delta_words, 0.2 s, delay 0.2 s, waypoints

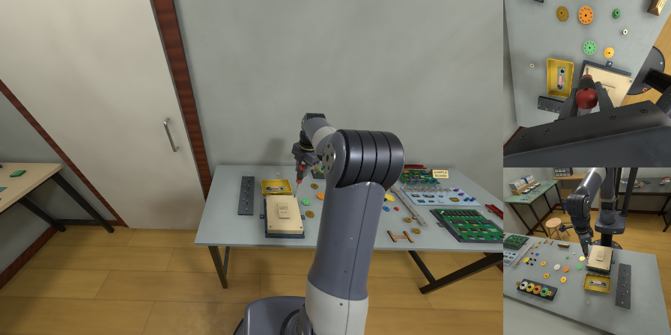R 217 481 550, 1 100 1, 51 1 -86, 32. Base. Camera 1505, 0 64 77, 100 0 0

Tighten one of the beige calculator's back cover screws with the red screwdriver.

R left 1 down 4 near 1 cw 36 tipleft 1 close 9 B500500500
